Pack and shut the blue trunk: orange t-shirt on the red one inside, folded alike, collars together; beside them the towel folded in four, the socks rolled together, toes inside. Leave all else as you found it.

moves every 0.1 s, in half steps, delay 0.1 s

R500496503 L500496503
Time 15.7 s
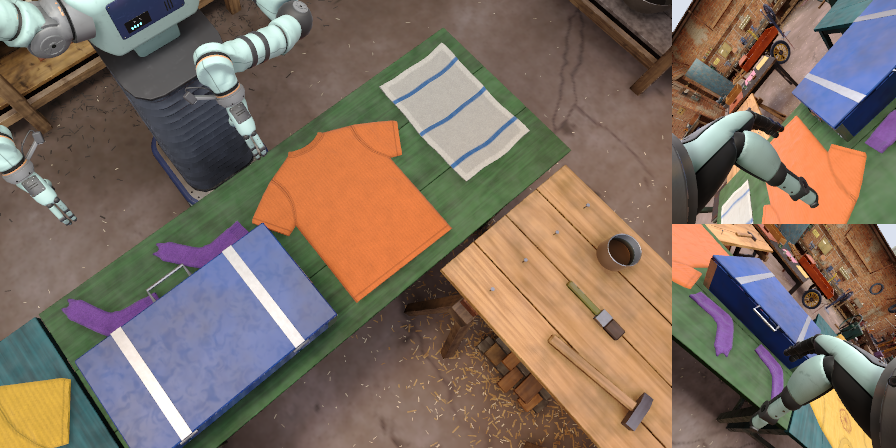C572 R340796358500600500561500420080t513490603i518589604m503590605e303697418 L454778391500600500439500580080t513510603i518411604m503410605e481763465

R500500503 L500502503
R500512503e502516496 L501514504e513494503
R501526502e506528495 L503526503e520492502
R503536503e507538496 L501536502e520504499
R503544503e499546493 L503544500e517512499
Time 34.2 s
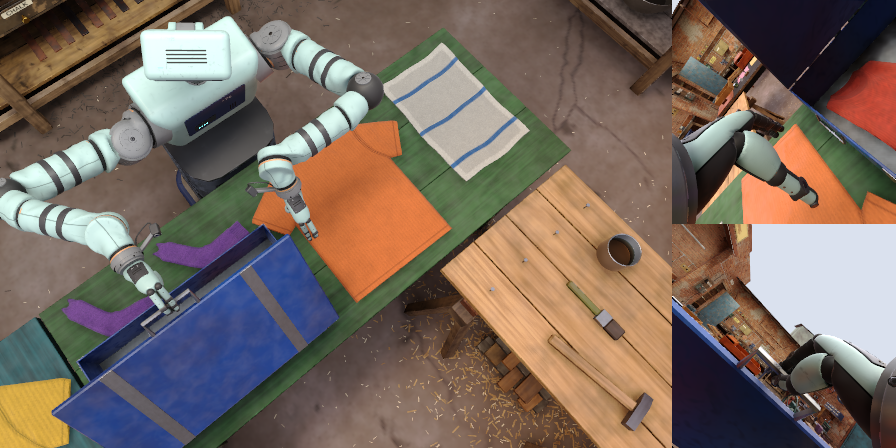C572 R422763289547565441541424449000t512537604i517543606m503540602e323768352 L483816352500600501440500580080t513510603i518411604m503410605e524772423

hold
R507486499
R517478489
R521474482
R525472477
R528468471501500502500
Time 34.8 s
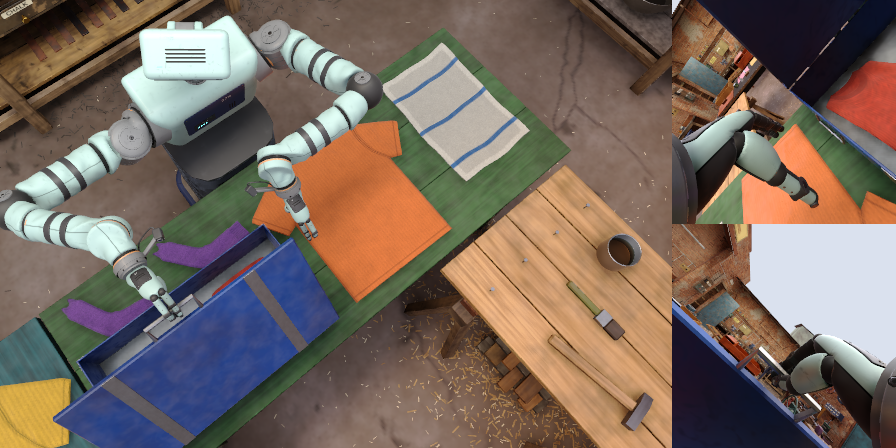C572 R426760285547565441541424449000t512537604i517543605m503540602e327772347 L483815352500600501440500580080t513510603i518411604m503410605e524772423

R531468469
R533470467
R533470467500498500500
R534472466501500502500
R536474465
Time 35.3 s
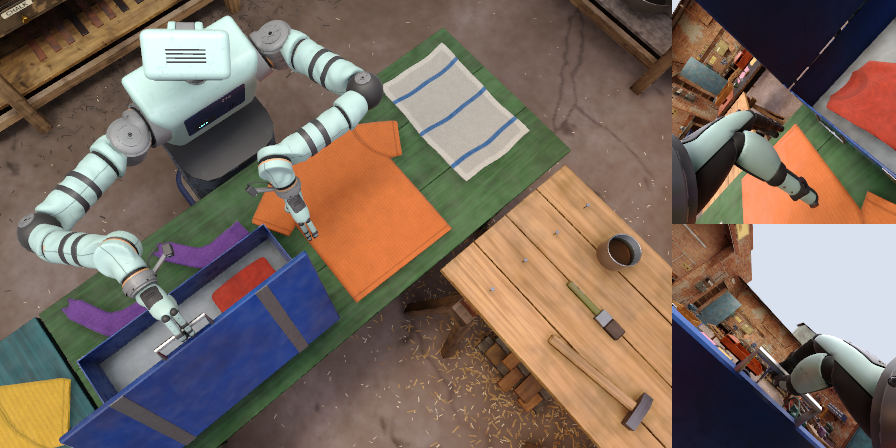C572 R434753275547567442542426448000t512537604i517543605m503540602e341777335 L483815352500600501440500580080t513510603i518411604m503410605e524772423

R536476465
R534476466500500500500
R536478465
R536480465498500501500
R536482465500500503500
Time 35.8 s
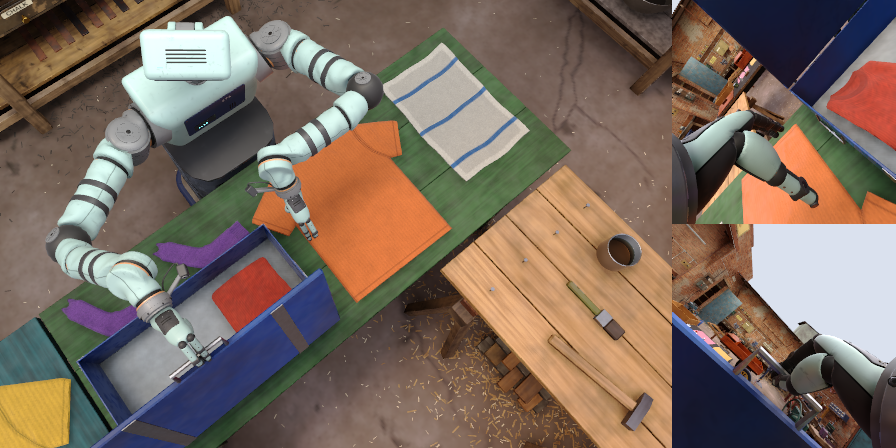C572 R444749263546568443542427447000t512537604i517543605m503540602e357778328 L483815352500600501439500580080t513510603i518411604m503410605e524772423

R536484465
R536486465500500500500
R536488465
R534490469500500500500
R529492473
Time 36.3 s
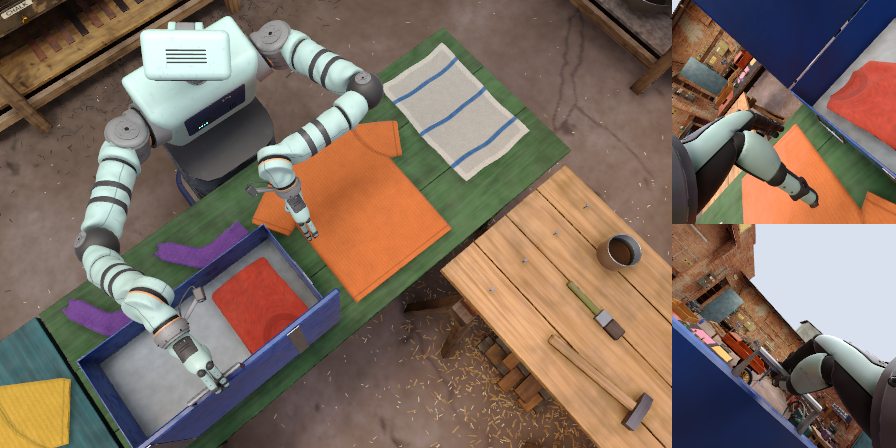C572 R453748251545569444543428446000t512537604i517542605m503540602e374776326 L483815352500600501439500580080t513510603i518411604m503410605e524772423

R528492474498500501500
R526492475
R523494481
R518494487500500500500
R509494498
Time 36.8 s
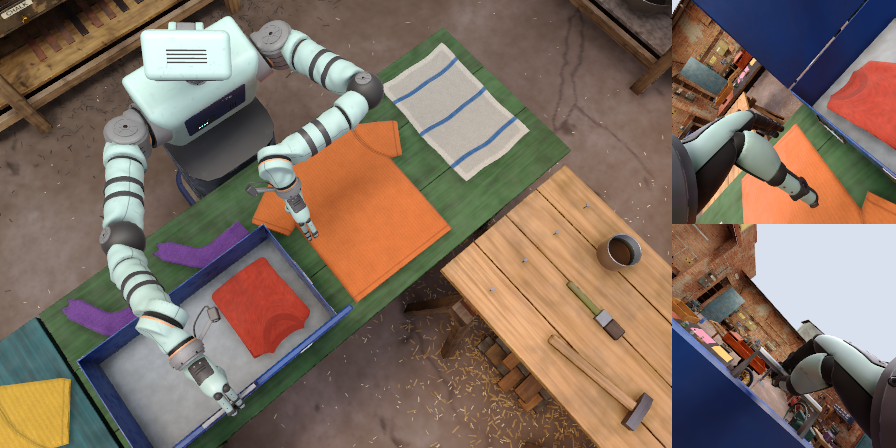C572 R460748242545570444544429446000t512537604i517542605m503540602e389771329 L483815352500600501439500580080t513510603i518411604m503410605e524772423

R502492509
hold
hold
R501496510t503517493i499487494
Rt501506498i500495498m500499500
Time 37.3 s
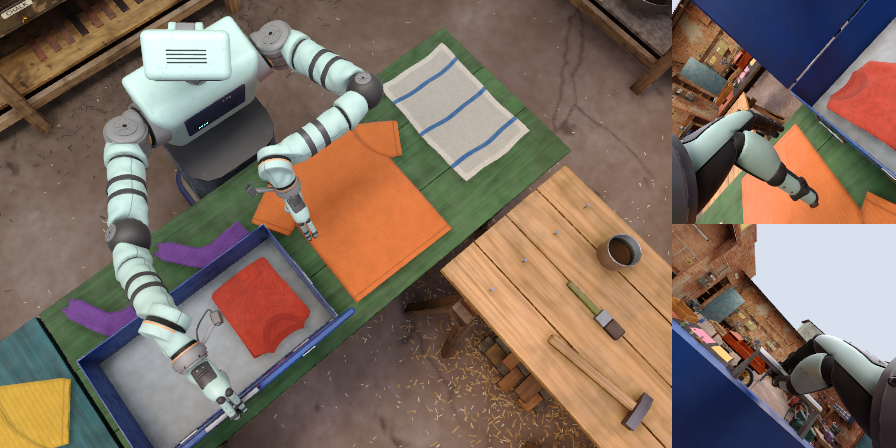C572 R461748241545570444544429446000t512537604i517542605m503540602e393770330 L483815352500600501440500580080t513510603i518411604m503410605e524772423

Rt500499500i500501500m500501500
Rt500499500m500502500
Rt500498500i500502500m500503500
Ri500502499m500503500
Rt500495500i500508500m500507501
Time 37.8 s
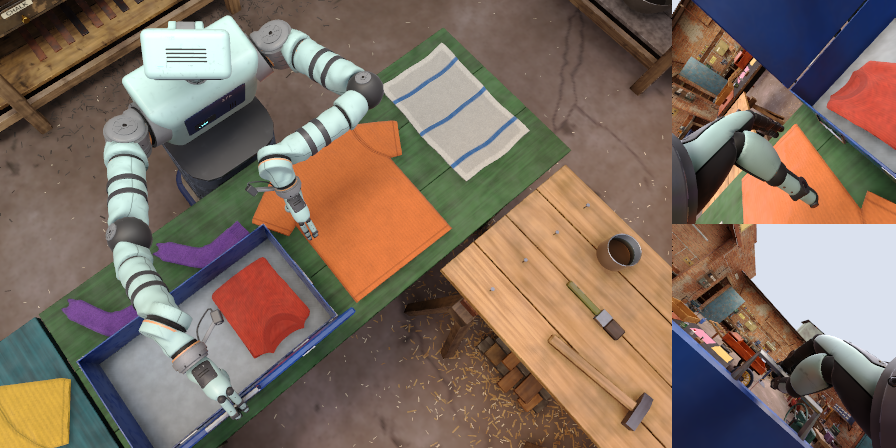C572 R461748242545570444544428446000t512533604i518544605m503542602e393770330 L483815352500600500439500580080t513510603i518411604m503410605e524772423

Rt501487499i500513500m500513502
Rt501485500i500515501m500516503
Ri500510500
hold
R500498506500502500500
